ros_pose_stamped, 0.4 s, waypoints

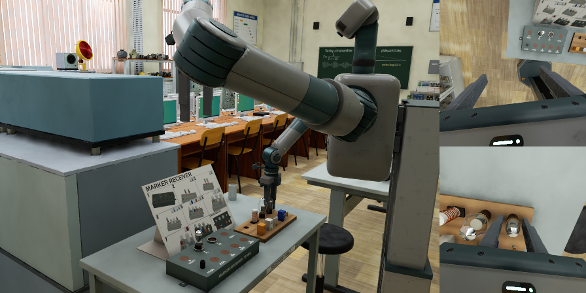R 423 -454 43, 0 0 -100, -24 -97 0, 46. L 454 299 580, 0 0 -100, 0 -100 0, 128. Base. Camera 28 1200 709, 36 -91 -21, -93 -37 2
right_pose: {position: {x: 0.4235, y: -0.4545, z: 0.0428}, orientation: {x: 0.993, y: -0.120, z: -0.001, w: 0.001}}
right_gripper: {position: 0.0464}
left_pose: {position: {x: 0.4543, y: 0.2988, z: 0.5798}, orientation: {x: -1.000, y: 0.000, z: 0.001, w: 0.001}}
left_gripper: {position: 0.1280}
base: {forward: 0.0000, left: 0.0000, turn_left: 0.000}

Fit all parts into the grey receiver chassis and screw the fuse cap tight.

right_pose: {position: {x: 0.4237, y: -0.4543, z: 0.0430}, orientation: {x: 0.993, y: -0.120, z: -0.001, w: 0.001}}
right_gripper: {position: 0.0174}
left_pose: {position: {x: 0.4546, y: 0.2987, z: 0.5797}, orientation: {x: -1.000, y: 0.000, z: 0.001, w: 0.000}}
base: {forward: -0.0001, left: -0.0001, turn_left: 0.000}
